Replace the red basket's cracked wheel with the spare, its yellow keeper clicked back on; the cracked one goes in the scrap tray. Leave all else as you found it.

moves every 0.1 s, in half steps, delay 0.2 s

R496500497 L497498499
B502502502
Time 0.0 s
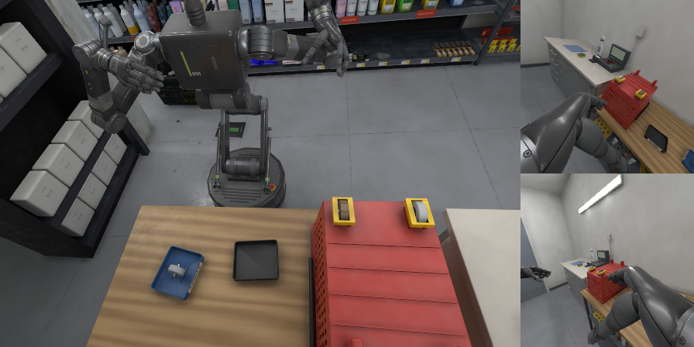C553 R409610425580559510537463415096t515488623i521606624m504606625r487607622l472604602e327663446 L532623435455562435416496555096t515512623i521394624m504394625r487393622l472396602e555660514

B508509507
R500500496 B516517514
B523526522
L507504487 B529533528
B535540532
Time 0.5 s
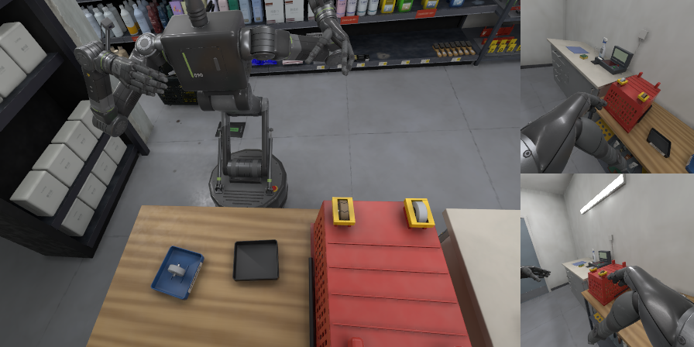C553 R414610419580558512539463416096t515488623i521606624m504606625r487607622l472604602e332663440 L537623434457562434415497552096t515512623i521394624m504394625r487393622l472396602e558660513

B539545536
B540547539
B542549541
B542549541
B541548539
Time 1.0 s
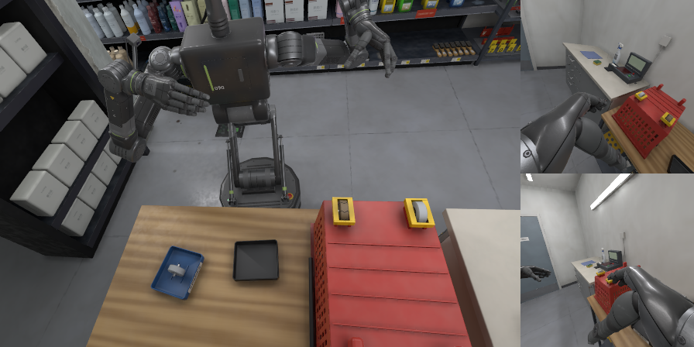C553 R444611397578559522549464421096t515488623i521606624m504606625r487607622l472604602e360663407 L564623425465562430409496542096t515512623i521394624m504394625r487393622l472396602e575660507

B538544535
B534538532
B529532527
B522525521
B515517514
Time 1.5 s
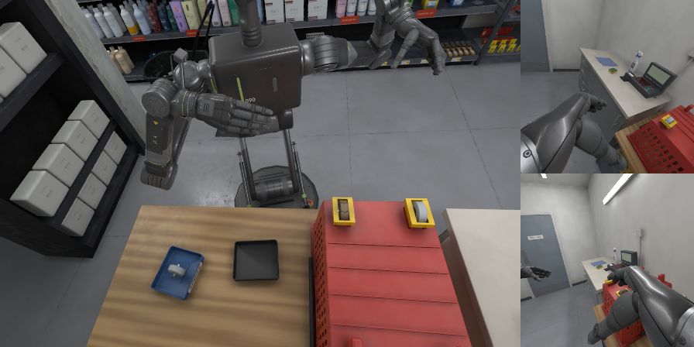C553 R485611374574559533561464429096t515488623i521606624m504606625r487607622l472604602e397663374 L599624421476562425404496527096t515512623i521394624m504394625r487393622l472396602e595660504

B507508507
hold
hold
hold
hold
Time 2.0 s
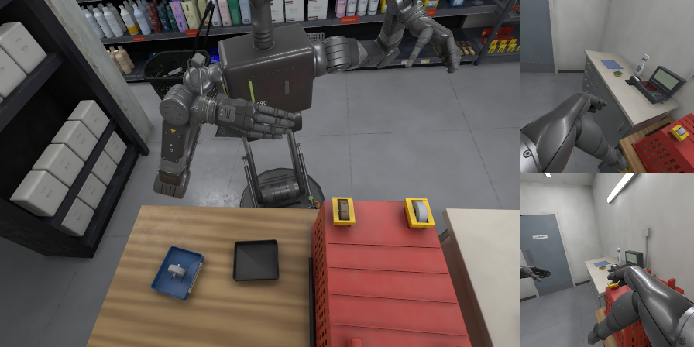C553 R493610370573559536563464432096t515488623i521606624m504606625r487607622l472604602e409664364 L606623421479562424403496524096t515512623i521394624m504394625r487393622l472396602e602660503

hold
hold
hold
hold
hold
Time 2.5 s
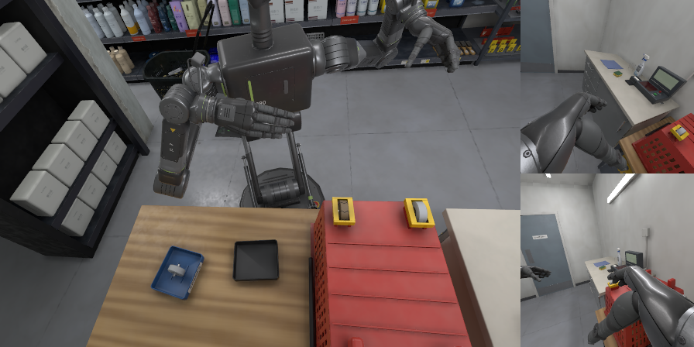C553 R494610371573559536563464432096t515488623i521606624m504606625r487607622l472604602e409663364 L607624421479562424403496524096t515512623i521394624m504394625r487393622l472396602e602660504

Lr500504501
Li501500500m501500500r500524499l501512505
Li502500500m502500500r501558481l505543504
Li502500500r502559455l507563480
Lr503537450l505550456
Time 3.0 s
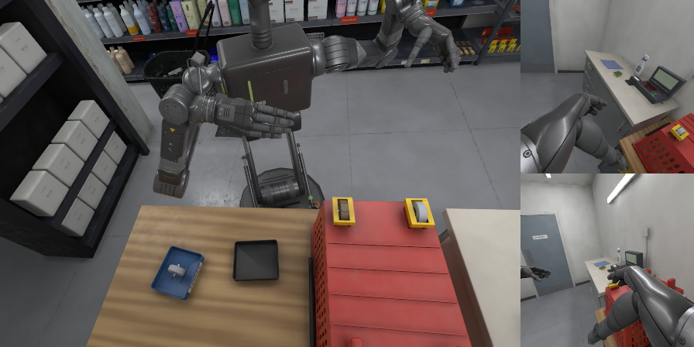C553 R494610371573559536563463432096t515488623i521606624m504606625r487607622l472604602e409663364 L606623421479562424403496524096t515512623i522395624m505394625r487410622l473403606e602660504

Ll503522458
Lr501501489l501502478
Ll500498493
Lr500500498l500499496
Ri499500500m500490500r500497501 Lr500500496l500499497
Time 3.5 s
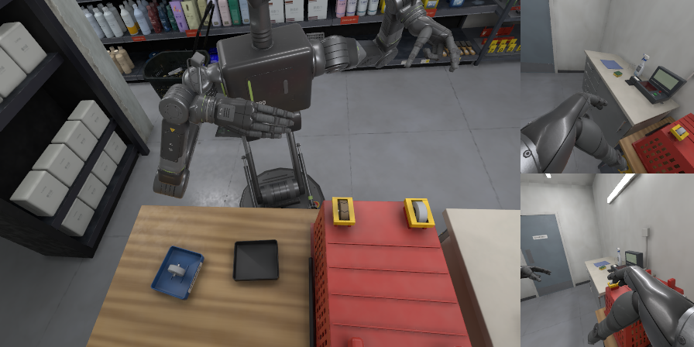C553 R494610371573559536563463432096t515488623i521606624m504606625r487607622l472604602e409663364 L606623421479562424403496524096t515512623i523394624m506394625r490460570l479462563e602660504

Ri497500500m500466493r500476499l501488505
Ri495500500m501445471r501442481l505457504
Ri495500500m502451457r502440455l507437480
Rm501474462r503463450l505450456
Rl503478458
Rm501498493l501498478
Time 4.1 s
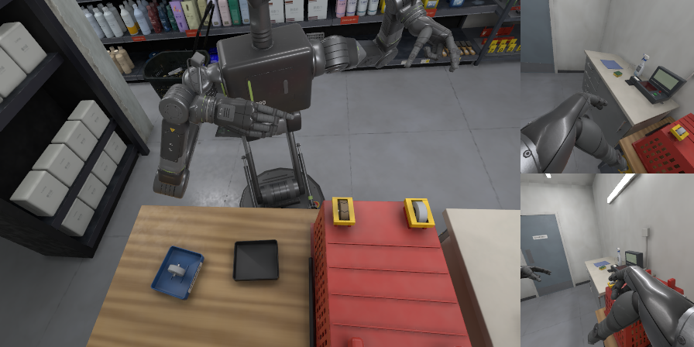C553 R494610371573559536563463432075t515488623i517605624m505551598r488550602l476560605e409663364 L606623421479562424403496524096t515512623i523394624m506394625r490460566l479461560e602660504

Rm501499495l500502493
Rr500500498l500501496
Rm500500497r500500498l500501497
Rr500500497
hold
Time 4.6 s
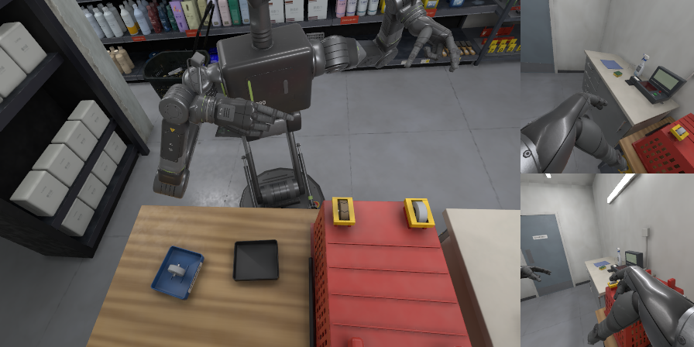C553 R494610371573559536563463432072t515488623i515605624m506543575r490540569l479539561e409663364 L606623421479562424403496524096t515512623i523394624m506394625r490460566l479461560e602660504

hold
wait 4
R511494482485508494500t500503501i500491502 L500510475490512494500t500497501i500506501m500503500
R526490465469516490500t500509502i500486502 L503522448481524486500t500495501m500505500
R539488451454524487500t500511501i500484501 L504532425472536479500m500505500
R547488444445528487500t500511500i500488500 L505538410466542476500t500497501m501500500
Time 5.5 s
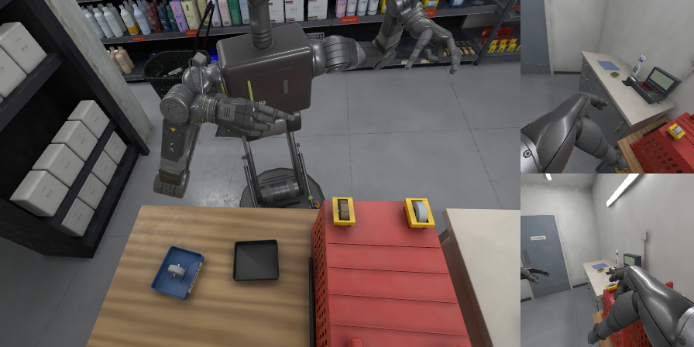C553 R495610369575559529560458432068t515489623i515600625m506543574r490540566l479539560e410663364 L606625418476559423404500529096t515511623i523398625m506395625r490460566l479461560e601662504

R548488439440532490500t500510500i500489500 L501542399464546472500t500493502i500503501m500503501r500499499l500500499
R546490440439534493500t500511500i500488500 L496542395466546468500t500498500i501500500m500502500r500499500l501500500
R544494439440534499500t500512500i500489500 L490540393469544465500
R543500442438534505500t500511500i500495500 L485538391472542463500
R541506443439534514500t500510500i500497500 L478534391477540463500
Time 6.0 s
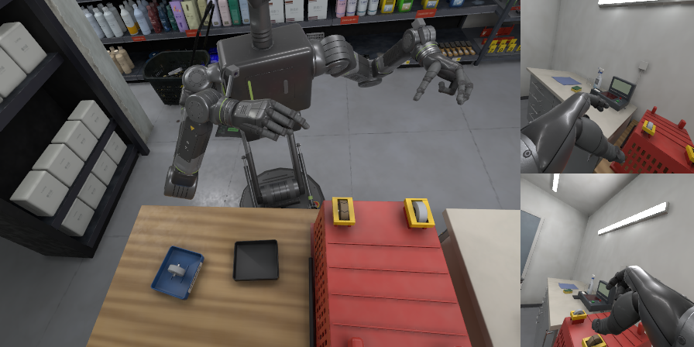C553 R507607353581556481540424449039t515507625i515579626m506543574r490540566l479539560e416665363 L606634395458545421425532558087t515504625i524402626m506400626r490459566l479461559e592680497

R538512444443530521500t500503500i500493499r500500499 L471532390481538462500
R534522446445526529500t501516497i502479495m500500497r500500498l500500498 L463528393488536463500
R531532453448520538500t500502500i500501500m500501500r500501500l501500500 L452524394493534463500
R524544461453510547500i499507501m500500501 L443518399501530465500
R517550470460500552500t499495501r500500501l500500501 L436512403507526468500
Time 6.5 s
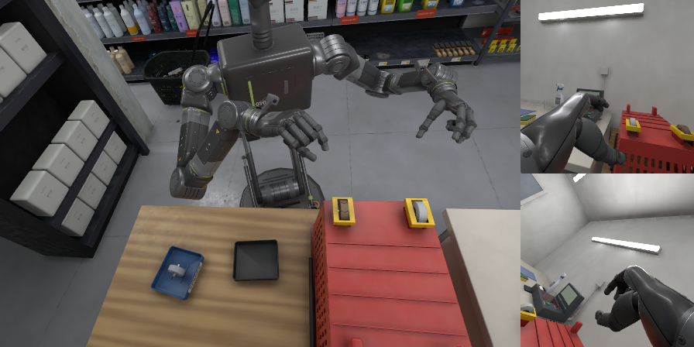C553 R517610337561546436546413482014t516523624i516562623m506543573r490540565l479539559e422666362 L599643368447549431463560571090t515505624i524401625m506401625r490459566l479461560e600682481

R509556479469490552500 L430506413514522472500
R503554489476484550500i500501500 L430504425520520478500
R499552498481480547500 L433500437522516483500
R495548503486476545500 L435496445525512488500e521456406
R492548507489472541500 L435494449527510492500e491502386
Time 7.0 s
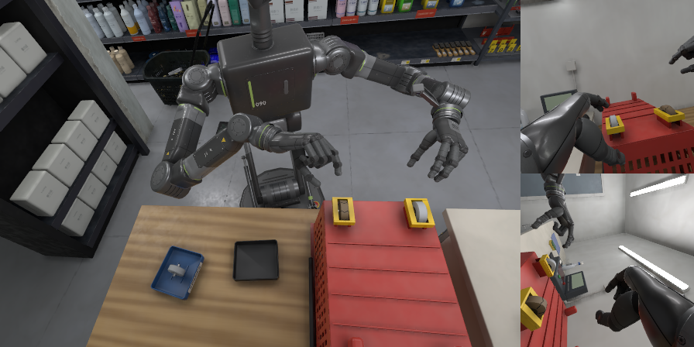C553 R520623331544547423580440509024t515520624i515574625m506543574r490540566l479539560e413655360 L583647347446567449494557582090t515505624i524401625m506401625r490459566l479461560e616666462

R487552510489466543500 L422490447535512497500e469518359
R482558513491460546500 L407484444542512502500e460498346
R475560516492454548500e466438505 L397480448550510507500
R471560521496450546500e480458505 L397478455552508512500
R474550524496454539500 L411480468545506514500
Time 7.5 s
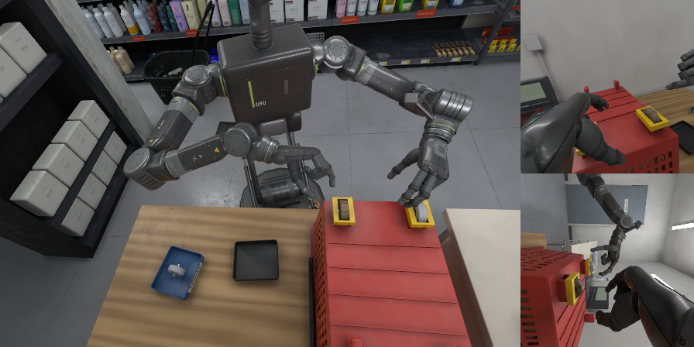C553 R518638333544556430589477538024t515520624i515574625m506543574r490540566l479539560e402640360 L563646334444580478506530595090t515505624i524401625m506400625r490459566l479461560e614662430

R478536522498462529500 L431484479535504513500
R486522517500478516500 L460490490521502509500
R495506507501490506500 L485494497
hold
hold
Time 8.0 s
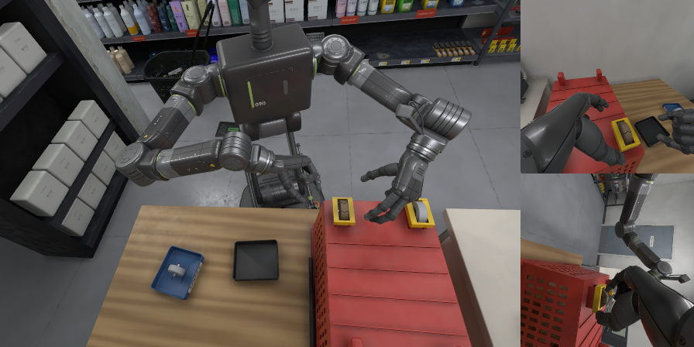C553 R513649337548566443577499564024t515520624i515574625m506543574r490540566l479539560e399634360 L546642328436577506509499600090t515505624i524401625m506400625r490459566l479461560e603655406

hold
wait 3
R497498504 L499496503
hold
R497496504 L497496504
hold
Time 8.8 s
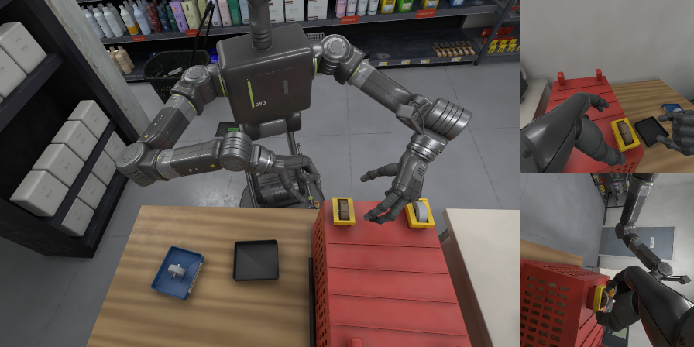C553 R513649337548567443576499564024t515520624i515574625m506543574r490540566l479539560e400634360 L546642328436577506509500600090t515505624i524401625m506400625r490459566l479461560e603655406

hold
hold
R512522493498500501500 L485518502
R525544484 L471538502
R531564478 L457558501
R529564479500502500500 L454562500
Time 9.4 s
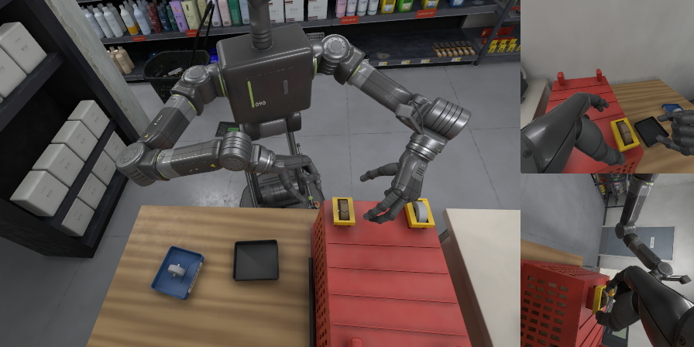C553 R514650337548567443576500564024t515520624i515574625m506543574r490540566l479539560e400635360 L545643328436577506509500600090t515505624i524401625m506400625r490459566l479461560e603655406

R516556488 L458554503
R505538497e504514500 L468536504
R499520503 L480518505
R497508504
R499506503
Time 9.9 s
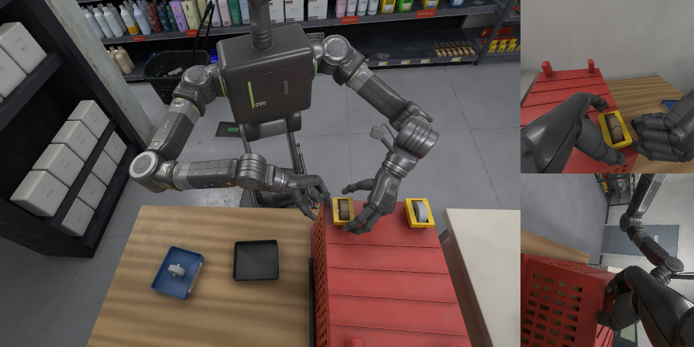C553 R520664333547567443577500564024t515520624i515574625m506543574r490540566l479539560e405642359 L536657328436577506509500600090t515505624i524401625m506400625r490459566l479461560e600663408

hold
hold
Ri502500501 L499498503t500497500i500503500m500503500
Lt500494500i500505500m500505500
Li500505500m500505500
Lt500495500i500505500m500505500
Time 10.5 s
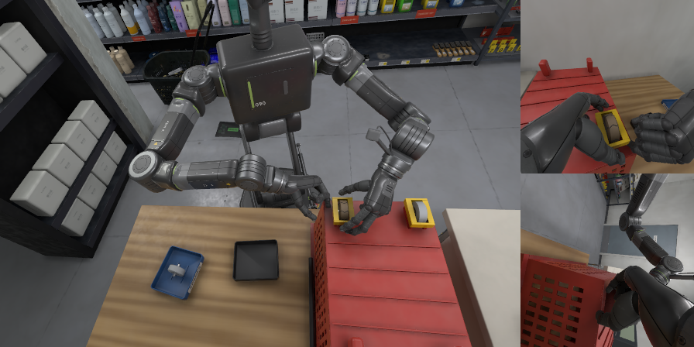C553 R520664333548566443577500564024t515520624i514573625m506543574r490540566l479539560e405642359 L534658328436577506509500600088t515505624i524401625m506401625r490459566l479461560e600664408

Lt500494500i500505500m500505500
Ri502501500 Li500505500m500505500
Lt500495500i500505500m500505500
Lt500495500i500501500m500505500
Ri502501501 Lt500491500i499504500
